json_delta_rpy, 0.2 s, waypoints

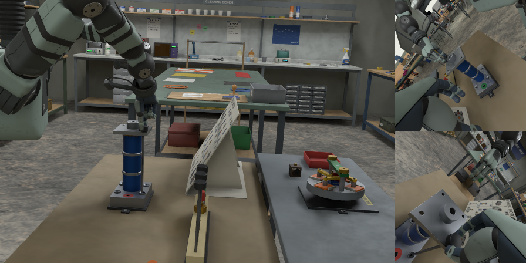R 394 -38 235, -1 0 -100, 33 94 0, 10, tips 13 24 104, 12 56 105, 6 38 53, -8 35 48. L 406 225 252, 0 0 -100, 0 100 0, 52, tips 12 -7 105, 20 -71 105, 5 -71 105, -9 -34 55. Base. Camera 263 -1320 502, 21 95 -21, 98 -21 4

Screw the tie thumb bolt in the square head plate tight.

{"right": {"position": {"x": 0.2, "y": -0.1, "z": -0.1}, "rotation": {"roll": -0.3, "pitch": -0.4, "yaw": -47.9}, "grip": 0.00, "thumb": {"thumb_x": 1.6, "thumb_y": 18.2, "thumb_z": -5.9}, "index": {"index_x": 3.1, "index_y": -19.5, "index_z": -6.8}, "middle": {"middle_x": 0.0, "middle_y": -0.4, "middle_z": 0.5}, "ring": {"ring_x": 0.0, "ring_y": 0.6, "ring_z": -0.6}}, "left": {"position": {"x": 0.3, "y": 0.3, "z": -0.6}, "rotation": {"roll": 0.1, "pitch": 0.3, "yaw": 0.8}, "grip": 0.65, "thumb": {"thumb_x": 0.2, "thumb_y": 0.4, "thumb_z": 0.0}, "index": {"index_x": 0.0, "index_y": -0.5, "index_z": 0.0}, "middle": {"middle_x": 0.0, "middle_y": -0.8, "middle_z": 0.0}, "ring": {"ring_x": 0.0, "ring_y": 0.1, "ring_z": 0.0}}, "base": {"forward": -0.7, "left": 0.2, "turn_left": 0.0}}
